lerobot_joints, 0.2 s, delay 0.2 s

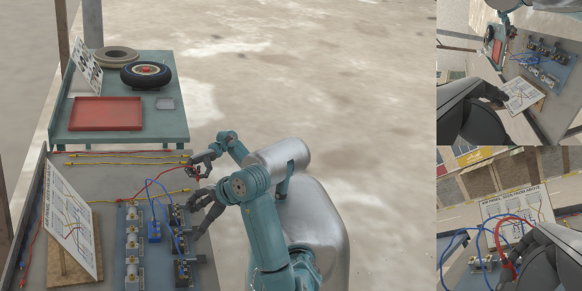R joints -19 41 74 133 113 -85 42, 299 -357 1093, 14 84 -53, 99 -17 0, 2, tips 18 34 107, 18 58 108, 7 46 63. L joints 149 54 -70 83 125 -102 -49, 388 276 1392, 58 5 -81, 0 100 6, 96, tips 15 12 123, 21 -106 124, 4 -106 125. Torso joints 265. Base. Camera 518 1240 2153, -16 -86 -49, -99 14 7
{"right_j1.pos": -18.9, "right_j2.pos": 41.2, "right_j3.pos": 74.3, "right_j4.pos": 133.1, "right_j5.pos": 113.2, "right_j6.pos": -85.4, "right_j7.pos": 42.2, "right_grip.pos": 2, "right_thumb_x.pos": 17.5, "right_thumb_y.pos": 34.4, "right_thumb_z.pos": 106.8, "right_index_x.pos": 18.4, "right_index_y.pos": 57.9, "right_index_z.pos": 107.6, "right_middle_x.pos": 6.5, "right_middle_y.pos": 45.6, "right_middle_z.pos": 62.9, "left_j1.pos": 148.7, "left_j2.pos": 54.4, "left_j3.pos": -70.0, "left_j4.pos": 83.3, "left_j5.pos": 125.1, "left_j6.pos": -101.6, "left_j7.pos": -48.9, "left_grip.pos": 100, "left_thumb_x.pos": 15.2, "left_thumb_y.pos": 12.0, "left_thumb_z.pos": 123.1, "left_index_x.pos": 21.2, "left_index_y.pos": -105.7, "left_index_z.pos": 124.2, "left_middle_x.pos": 4.1, "left_middle_y.pos": -106.3, "left_middle_z.pos": 125.3, "t1.pos": 264.9, "forward.pos": 0.0, "left.pos": 0.0, "turn_left.pos": 0.0}

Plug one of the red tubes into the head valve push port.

{"right_j1.pos": -18.3, "right_j2.pos": 41.4, "right_j3.pos": 67.5, "right_j4.pos": 134.7, "right_j5.pos": 108.5, "right_j6.pos": -80.7, "right_j7.pos": 42.4, "right_grip.pos": 0, "right_thumb_x.pos": 17.7, "right_thumb_y.pos": 42.4, "right_thumb_z.pos": 103.3, "right_index_x.pos": 20.4, "right_index_y.pos": 49.1, "right_index_z.pos": 102.8, "right_middle_x.pos": 6.5, "right_middle_y.pos": 45.6, "right_middle_z.pos": 63.0, "left_j1.pos": 148.7, "left_j2.pos": 54.5, "left_j3.pos": -70.0, "left_j4.pos": 83.3, "left_j5.pos": 125.1, "left_j6.pos": -101.6, "left_j7.pos": -48.9, "left_grip.pos": 100, "left_thumb_x.pos": 15.2, "left_thumb_y.pos": 12.0, "left_thumb_z.pos": 123.1, "left_index_x.pos": 21.2, "left_index_y.pos": -105.7, "left_index_z.pos": 124.2, "left_middle_x.pos": 4.1, "left_middle_y.pos": -106.3, "left_middle_z.pos": 125.3, "t1.pos": 264.9, "forward.pos": 0.1, "left.pos": 0.1, "turn_left.pos": 0.0}
